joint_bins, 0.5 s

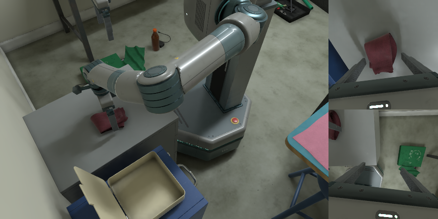R joints 105 47 -95 128 -78 88 -102, 469 -201 189, 0 0 -100, 4 -100 0, 128. L joints 99 28 -119 103 93 -65 72, 585 135 15, 0 0 -100, -1 -100 0, 128. Torso joints 476. Base. Camera 618 797 893, -23 -55 -81, -91 41 -2

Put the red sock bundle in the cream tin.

128 128 128 128 128 128 128 255 124 127 128 124 126 129 126 133 128 128 128 128
